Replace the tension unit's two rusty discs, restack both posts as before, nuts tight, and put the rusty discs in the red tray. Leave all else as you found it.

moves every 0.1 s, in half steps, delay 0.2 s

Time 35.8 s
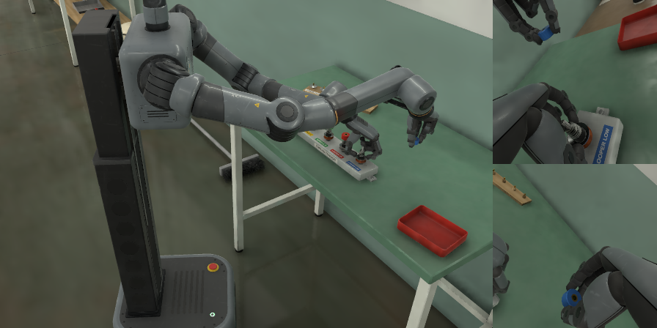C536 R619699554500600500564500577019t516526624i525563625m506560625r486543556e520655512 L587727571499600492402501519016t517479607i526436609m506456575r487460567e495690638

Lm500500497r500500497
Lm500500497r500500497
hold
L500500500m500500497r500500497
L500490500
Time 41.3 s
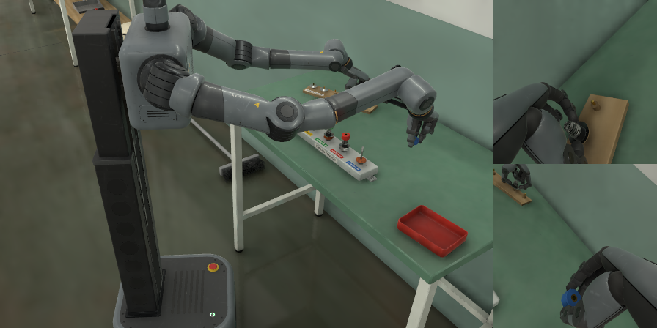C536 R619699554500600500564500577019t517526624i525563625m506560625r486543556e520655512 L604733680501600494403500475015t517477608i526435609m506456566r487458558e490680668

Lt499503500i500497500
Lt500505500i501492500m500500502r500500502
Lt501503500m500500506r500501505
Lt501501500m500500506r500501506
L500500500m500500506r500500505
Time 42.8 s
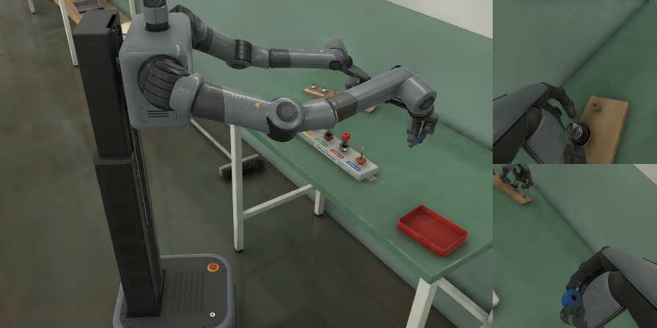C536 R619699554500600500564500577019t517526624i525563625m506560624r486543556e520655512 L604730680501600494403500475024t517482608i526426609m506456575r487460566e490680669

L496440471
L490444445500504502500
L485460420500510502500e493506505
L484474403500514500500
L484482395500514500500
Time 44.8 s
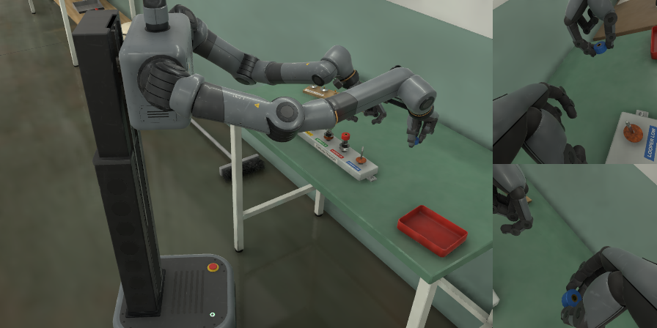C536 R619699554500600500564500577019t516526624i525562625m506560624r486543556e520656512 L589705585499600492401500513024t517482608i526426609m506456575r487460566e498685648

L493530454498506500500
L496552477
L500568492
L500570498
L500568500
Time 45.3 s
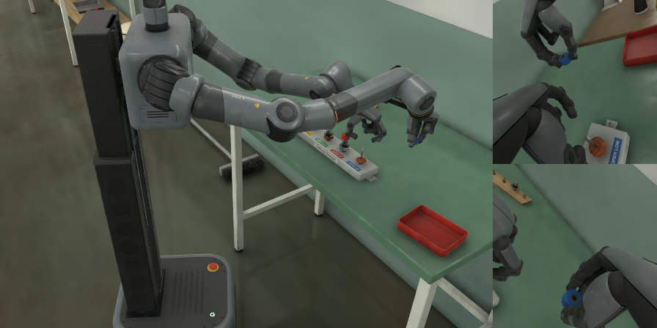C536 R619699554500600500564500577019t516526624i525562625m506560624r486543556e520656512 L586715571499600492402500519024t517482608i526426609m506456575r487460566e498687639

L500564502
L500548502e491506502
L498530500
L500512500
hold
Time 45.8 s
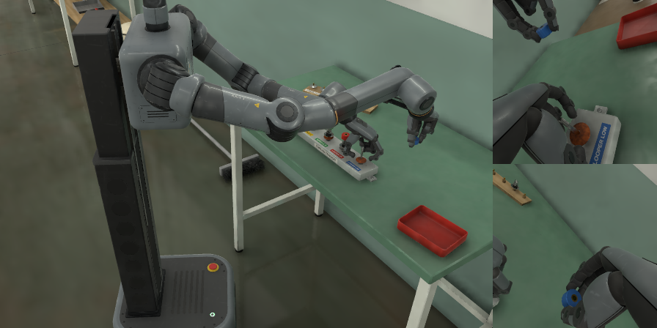C536 R619699553500600500564500577019t516526624i525562625m506560624r486543556e520655512 L586728571499600492402500519024t517482608i526426609m506456575r487460566e495690638

hold
Lt500497500i500503500
Lt500495500i500505500
Li500505500
Lt500497500i500505500
Lt500498500i500505500
Lt500498500i500506500
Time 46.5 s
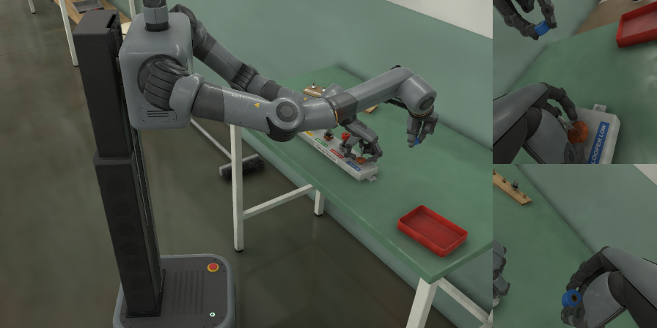C536 R619699554500600500564500577019t516526624i525562625m506560624r486543556e520655512 L586729571499600492402500519018t517478608i526430609m506456575r487460566e495690638

Lt500501500i500501500
Lt500499499i500502498m500500499
Lt501497499i500503498m500500497r500500497
hold
Lt500497499i499505499m500500497r500500497
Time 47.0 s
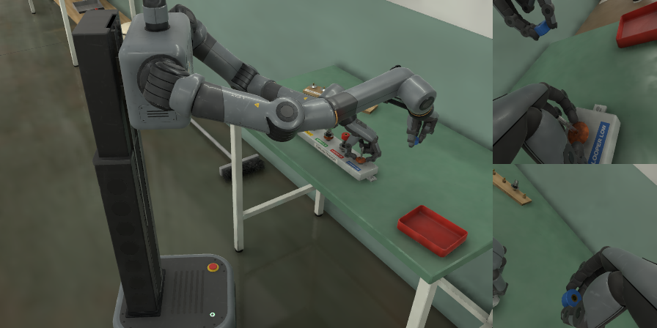C536 R619699554500600500564500577019t516526624i525562625m506560624r486543556e520655512 L586729571499600492402500519015t517477608i526434609m506456575r487460566e495690638

Lm500500497r500500497
Lm500500497r500500497
L500500500m500500497r500500497
L500484500
L500466500m500500497r500499498
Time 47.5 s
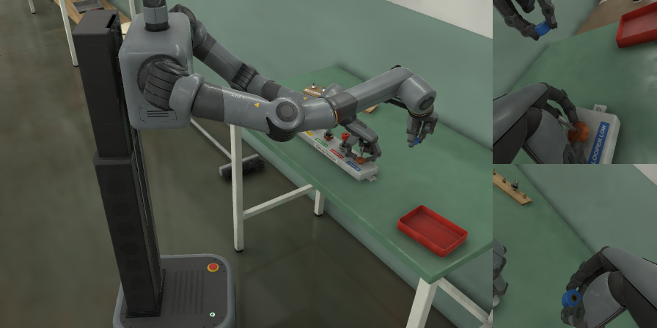C536 R619699554500600500564500577019t516526624i525562625m506560624r486543556e520655512 L586729571499600492402500519014t517476608i526434610m506456569r487460561e495690638

L500450500
L498444502
L500440500
L503442505
L512444523502502500500
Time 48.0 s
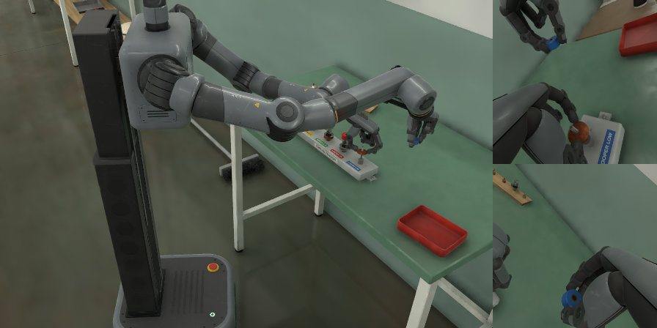C536 R619699554500600500564500577019t516526624i525562625m506560624r486543556e520655512 L586720571499600492402500519014t517476608i526434610m506456566r487459559e497688639

L524448545504502499500
L539462571509504498500
L550476589513506498500
L554482596513506498500
L554482596511506496500
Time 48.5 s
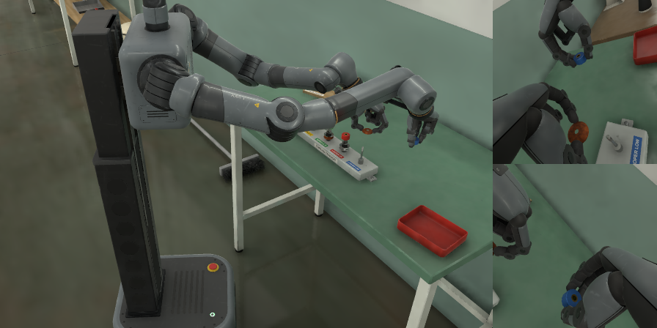C536 R619699553500600500564500577019t516526624i525562625m506560624r486543556e520655512 L593706583500600497402500521014t517476608i526434610m506456566r487459558e502681645

L552484596511506496500
L552484596513506496500e515462529
L552484598513506496500
L551484594511504496500
Rt502515497m500496499 L540486575509504498500
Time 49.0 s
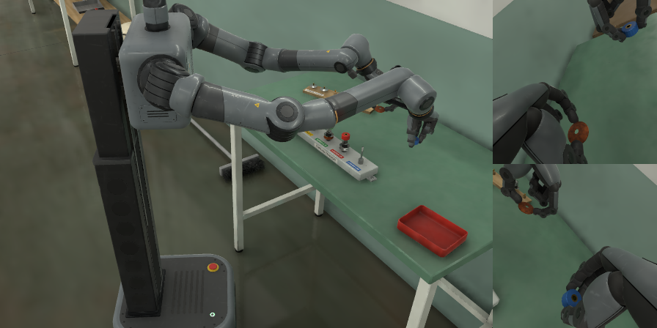C536 R619699554500600500564500577019t516526624i525562625m506560624r486543556e520655512 L606702607502600507403500526014t517476608i526434610m506456566r487459558e505674651

L529490551507502497500
L513494525
L502498509
hold
hold
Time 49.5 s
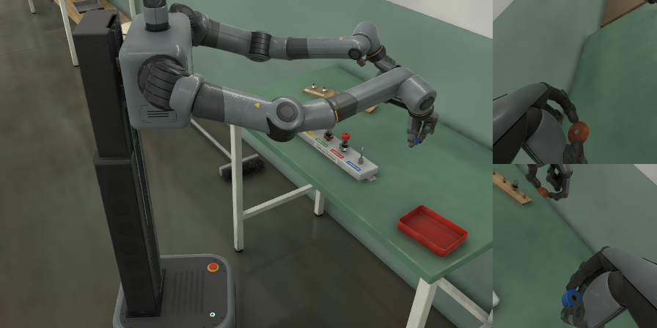C536 R619699554500600500564500577019t516527624i525563625m506561625r486543556e520655512 L616699625504599514404500529014t517476608i526434610m506456566r487459558e508667653

B500500499
B501500493
B503500481
R501500496 L501500496500502500500 B506500466
R501502494500502500500 B508500453
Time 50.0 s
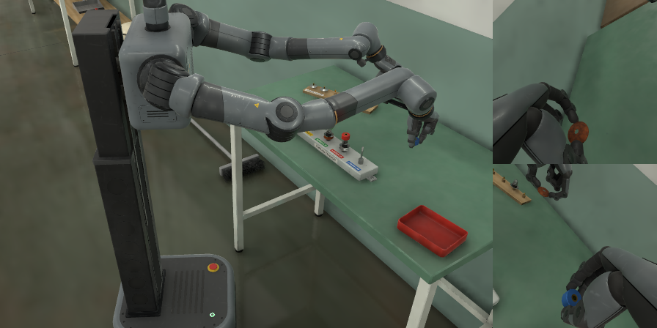C536 R619699550500600500565500576019t516527624i525563625m506561625r486543556e519655510 L617699621505599514405500531014t517476608i526434610m506456566r487459558e510667652

R502502492 L504500491 B510499442
R499502494 B511499434
R499498496 L499498496 B512499428
B513499426
B513499424
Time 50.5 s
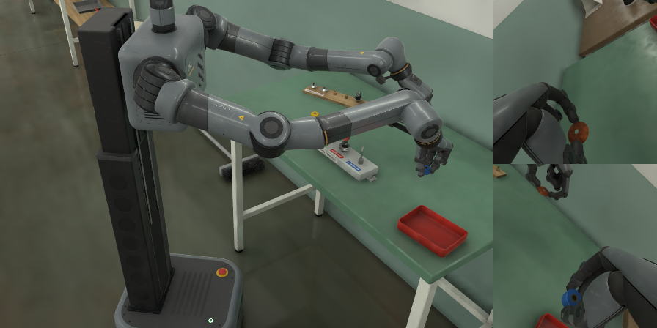C536 R616699512500600500579500561019t516527624i525563625m506561625r486543556e511656495 L628700583507599513413500549014t517476608i526434610m506456566r487459558e525667636

R498500500 B513499425
R498500500 B512499429
B511499436
B509499445
L499498506 B508499456
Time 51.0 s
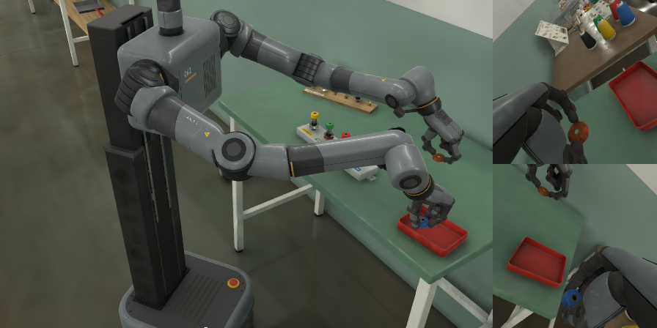C536 R598699462500600500593500537019t516527624i525563625m506561625r486543556e492656473 L629700526510599511430500571014t517476608i526434610m506456566r487459558e545667605

R501498506 B506500468
R503498507 B503500482
L501500504
R501498504 L501498506
L501498506
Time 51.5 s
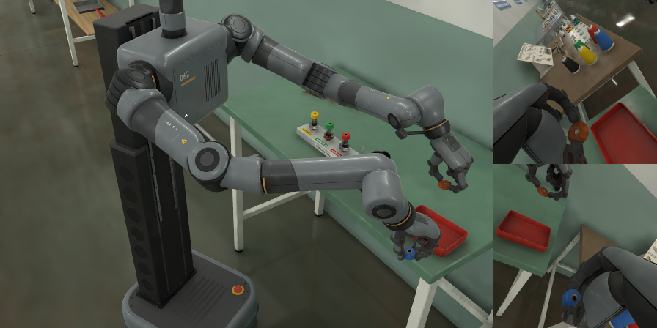C536 R586699441500600500597500525019t516527624i525563625m506561625r486543556e480656465 L624700500512599509439500579014t517476608i526434610m506456566r487459558e552667587

hold
R500500498
hold
hold
hold
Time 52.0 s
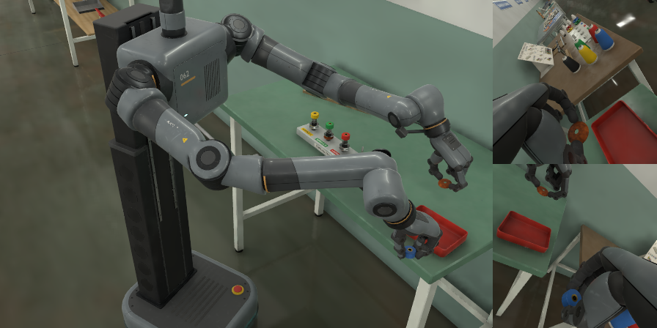C536 R586699442500600500597500526019t516527624i525563625m506561625r486543556e481656465 L625700502512599509439500579014t517476608i526434610m506456566r487459558e552667588

L500518500
L500540498
L501566496
L503582494t501498499i499506497m500499499r500499499
L501582496
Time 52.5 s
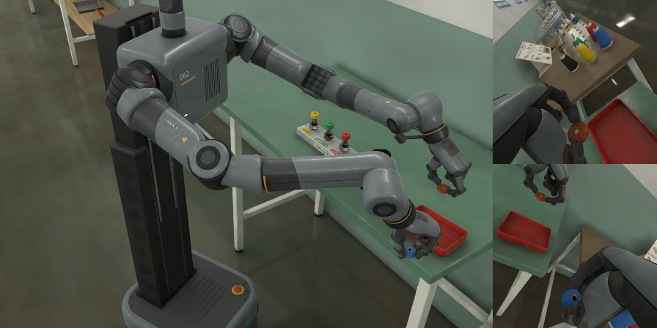C536 R586699442500600500597500526019t516527624i525563625m506561625r486543556e481656465 L625707501512599509439500579014t517476608i526434610m506456566r487459558e551669587

L500570498
L500562500
L500560500
L500558500
L500552500
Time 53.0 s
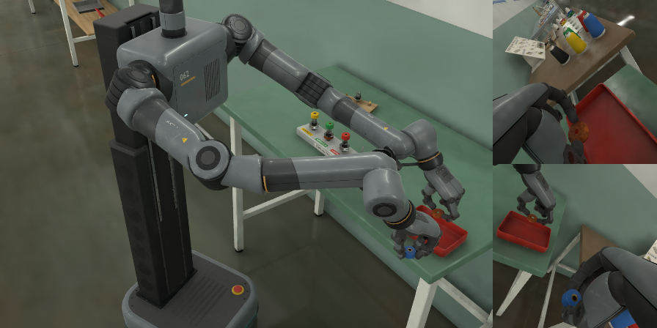C536 R586699442500600500597500525019t516527624i525563625m506561625r486543556e481656465 L625727501511599509439500580014t517476608i526434610m506455565r487458558e547674583

L500540500
L500524500t501498499i500504498
L500510500t500499500i500502499
Lt500501500i500499500
Lt500502500i500498500
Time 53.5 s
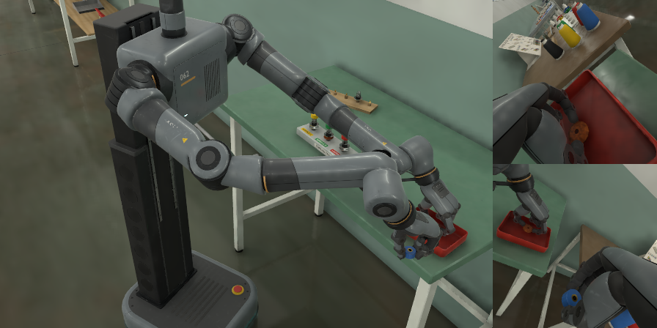C536 R586699442500600500597500525019t516527624i525563625m506561625r486543556e481656465 L625736501512599509439500580014t518476608i526434610m506455565r487458558e545675581

Lt500503500i500497500
Lt500505500i501494500m500501503r500501503
Lt500505499i501493499m500500506r500501505
Lt500503499m500501507r500501505
Lm500500506r500501505
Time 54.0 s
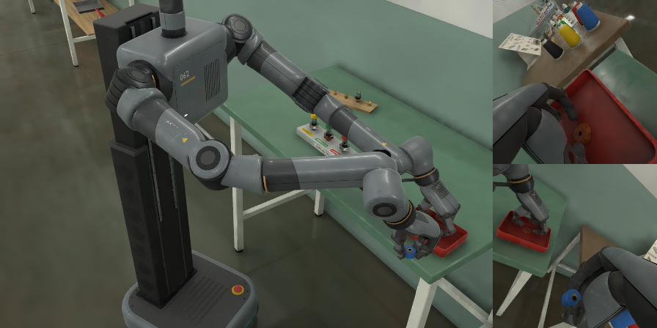C536 R586699442500600500597500525019t516527624i525563625m506561625r486543556e481656465 L625736501512599509439500580022t517481608i526428609m506456568r487459560e545675581

Lm500500504r500501504
hold
hold
L500482502i500501500r500500501
L500464502
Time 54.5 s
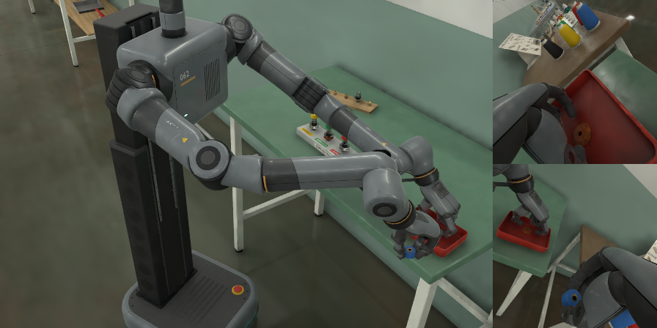C536 R586699442500600500597500525019t516527624i525563625m506561625r486543556e481656465 L625736501512599509439500580025t517482607i527425609m506456574r487460566e545675581

L498454500
L498446500
L500430500
L500414500
L498402500e522470514
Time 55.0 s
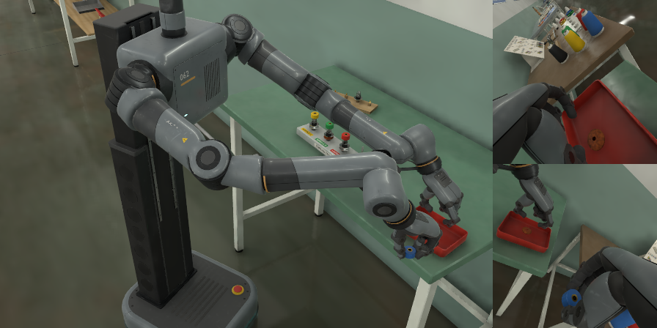C536 R586699442500600500597500525019t516527624i525563625m506561625r486543556e481656465 L625723501512599509439500579024t517482607i526426609m506456574r487460567e548674584

L498402502
L500418502
L500444500
L498470498
hold
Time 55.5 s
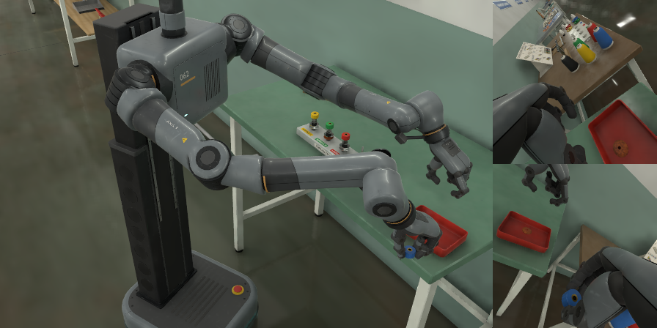C536 R586699442500600500597500525019t516527624i525563625m506561625r486543556e481656465 L625701501512599509439500579024t517482607i526426609m506456574r487460567e552667586

hold
L502500502
hold
hold
hold
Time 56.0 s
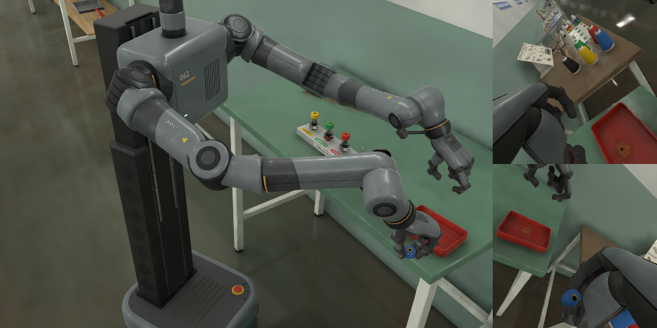C536 R586699442500600500597500525019t516527624i525563625m506561625r486543556e481656465 L625699501512599509439500579024t517482607i526426609m506456574r487460567e552666586

hold
L500500502
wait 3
B499500504
B498500513
B496500527
R501498504 L501498504 B493500541
R503498507 L502498509 B491500553
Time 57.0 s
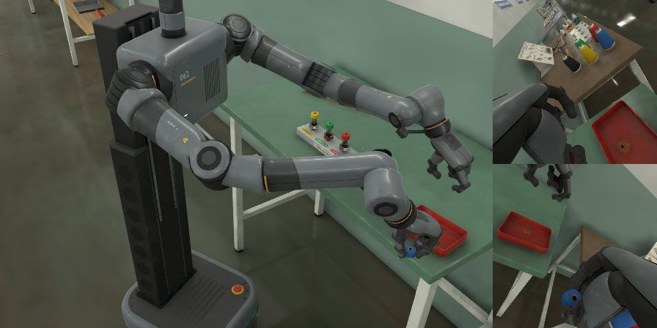C536 R587699443500600500596500527019t516527624i525563625m506561625r486543556e482656466 L625700503512599509438500579024t517482607i526426609m506456574r487460567e552666588

R502496509 B489499563
B488499570
L500500502 B487499574
B487499575
B487499575
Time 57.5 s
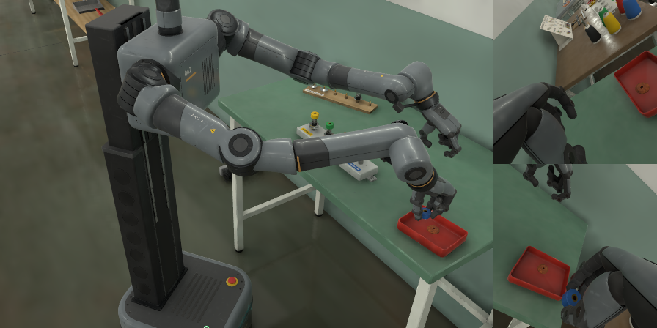C536 R608699484500600500588500548019t516527624i525563625m506561625r486543556e501656483 L631699551509599512422500562024t517482607i526426609m506456574r487460567e538666619

R500500502 L498498502 B488499573
B489499567
B490499559
R499500496 L501500496 B491499548
B493499536
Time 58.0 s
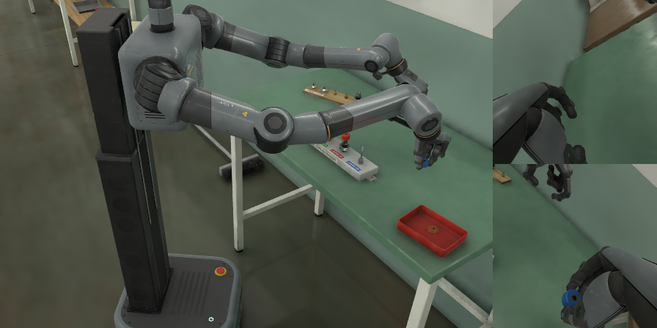C536 R619699535500600500572500570019t516527624i525563625m506561625r486543556e517655505 L623699606506599513408500539024t517482607i526426609m506456574r487460567e516666646

R499500494 L499498494 B496500523
R501500494 L501500494
R501502494 L504502493
hold
hold
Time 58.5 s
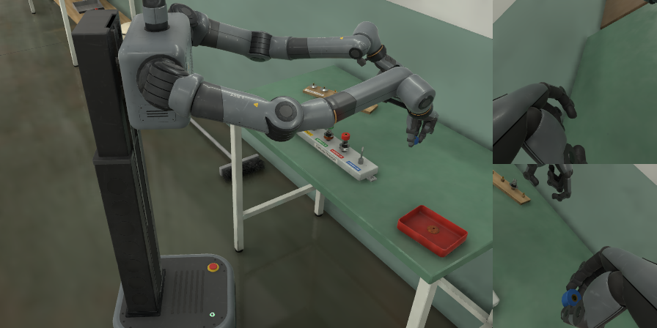C536 R619699554500600500565500576019t516527624i525563625m506561625r486543556e520656512 L617699624505599514405500530024t517482607i526426609m506456574r487460567e508666652

hold
Rt503515496i500492498m500494498 L497498504
R500498500
hold
hold
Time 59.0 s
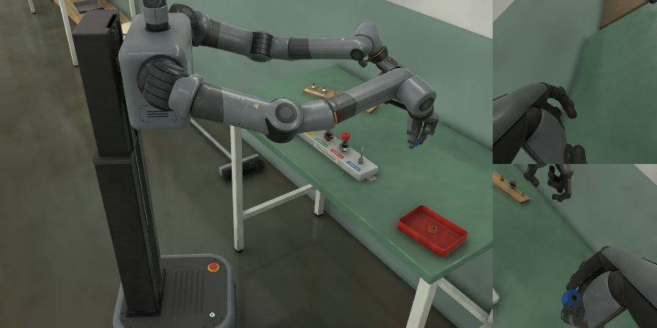C536 R619699552500600500565500576019t517527624i525563625m506561625r486543556e519656511 L617699623504599514405500530024t517482607i526426609m506456574r487460567e509666652

hold
L488502518498496500500
L476506538498492500500
L461514564496488499500
L451518582494484501500
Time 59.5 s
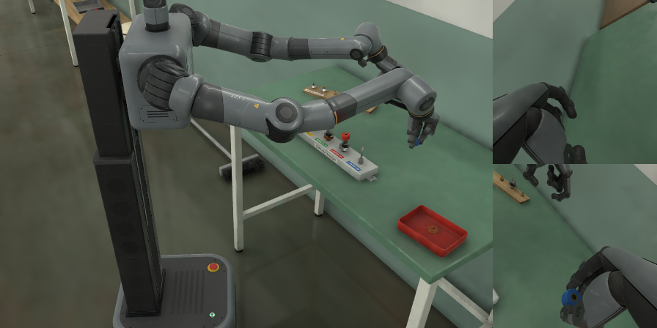C536 R619699552500600500565500576019t518527624i525564625m506561625r486543556e519656511 L617700624504599514404500529024t517482607i526426609m506456574r487460567e508667653

L445520593492482500500
L445518593492482500500
Rt501514496 L443518591494482501500
L444518589494482501500
L443520591494482501500
